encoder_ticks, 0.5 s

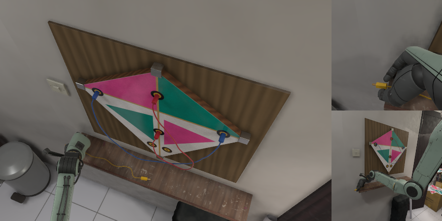R joints -14 9 86 9 -49 33, 655 216 847, 9 50 -86, 98 -20 -1, 10, tips 19 35 149, 21 76 150, 8 53 90, -13 48 80. Torso joints 725. Camera 204 -341 2106, 50 14 -85, 26 -97 0
1887,2149,3027,2146,1487,2426,10,19,35,149,21,76,150,8,53,90,-13,48,80,725

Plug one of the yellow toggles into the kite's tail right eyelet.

1883,2149,3026,2140,1487,2432,4,19,40,149,21,73,150,8,53,90,-13,48,80,725
